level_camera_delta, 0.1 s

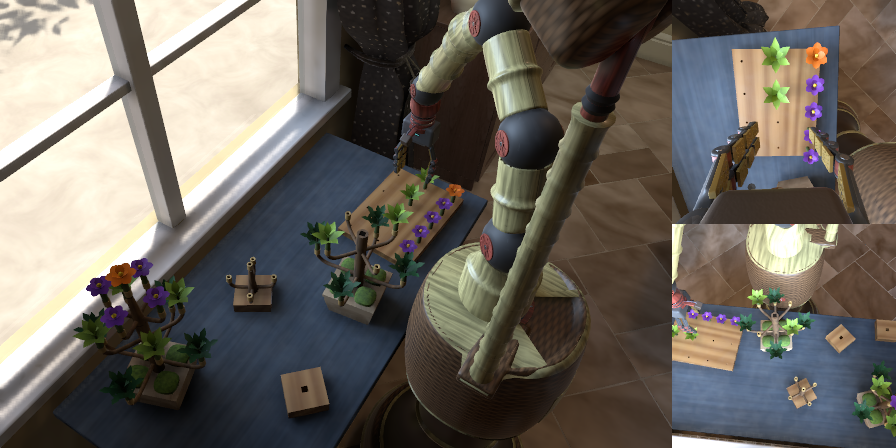R 254 1174 1241, 0 100 -2, 83 -1 -56, 80. Base. Camera 1390, 2 75 66, 100 -3 0

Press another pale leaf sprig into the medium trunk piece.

R510545532501502500500 B500500500
